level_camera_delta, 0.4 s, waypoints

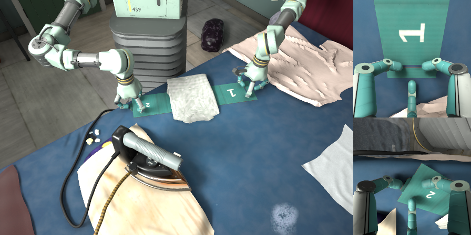R -177 774 642, 7 100 1, 98 -7 17, 45, tips 0 -30 133, 26 15 133, -26 16 133. L 299 776 729, -7 100 -1, -65 -4 76, 46, tips 0 31 133, 26 -15 133, -27 -16 133. Base. Camera 780, -1 80 60, 100 1 0

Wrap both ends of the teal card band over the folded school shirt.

R510506502500500502499t500500500i500500501m500500501 L494506498500500498499t500500500i500500500m501500500
